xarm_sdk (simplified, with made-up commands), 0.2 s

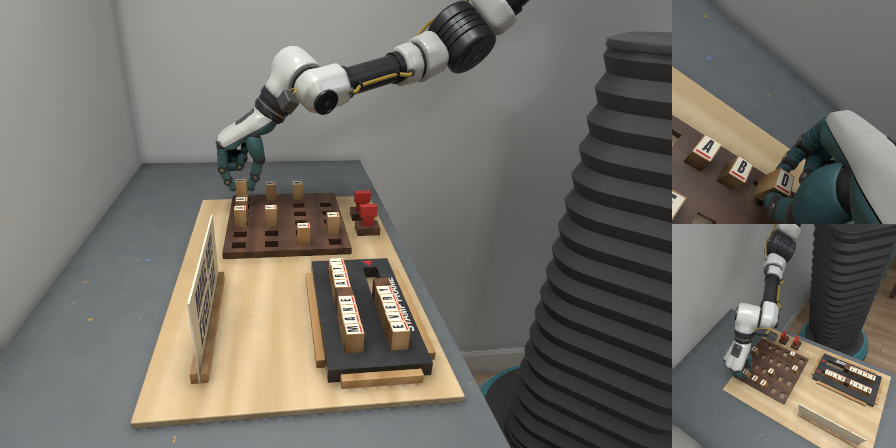R 447 -634 68, 0 0 -100, 71 -70 0, 6, tips 15 31 124, 16 62 125, 7 44 70, -10 40 62, -21 40 56. Base. Camera 968 -14 387, -71 -54 -45, -62 79 3
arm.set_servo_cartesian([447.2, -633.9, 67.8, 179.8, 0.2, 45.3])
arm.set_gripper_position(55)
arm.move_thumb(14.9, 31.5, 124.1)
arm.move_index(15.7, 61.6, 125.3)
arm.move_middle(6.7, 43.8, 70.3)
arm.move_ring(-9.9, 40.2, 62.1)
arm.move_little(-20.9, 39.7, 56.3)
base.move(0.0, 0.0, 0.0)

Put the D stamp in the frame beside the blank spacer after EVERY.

arm.set_servo_cartesian([447.4, -629.7, 94.7, 179.9, 0.1, 45.3])
arm.set_gripper_position(0)
arm.move_thumb(16.0, 42.1, 121.1)
arm.move_index(17.3, 51.1, 122.3)
arm.move_middle(6.7, 43.8, 67.3)
arm.move_ring(-9.9, 40.2, 59.1)
arm.move_little(-20.9, 39.7, 54.3)
